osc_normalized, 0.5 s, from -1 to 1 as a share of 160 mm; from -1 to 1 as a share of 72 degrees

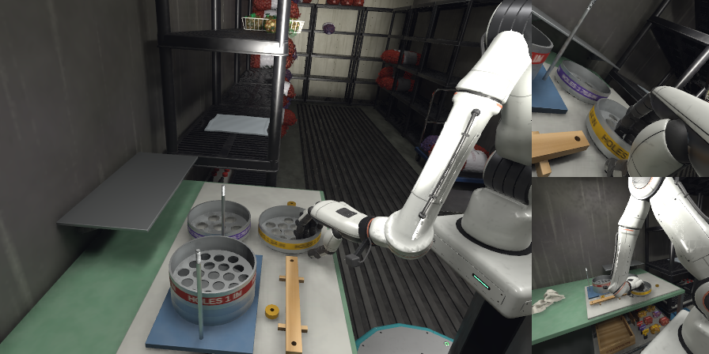R 515 -121 46, 19 -42 -89, 36 -81 46, 28, tips 21 42 177, 30 91 178, 5 91 178, -17 92 172, -39 95 155. Base. Camera 817 531 571, -23 -87 -43, -97 23 6

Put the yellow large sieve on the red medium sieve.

[0.000, 0.000, 0.000, 0.000, 0.000, 0.000, 0.88, 0.000, 0.061, 0.000, 0.000, -0.054, 0.001, 0.000, -0.054, 0.000, 0.000, -0.044, 0.000, -0.001, -0.014, -0.002, 0.000, 0.000, 0.000]
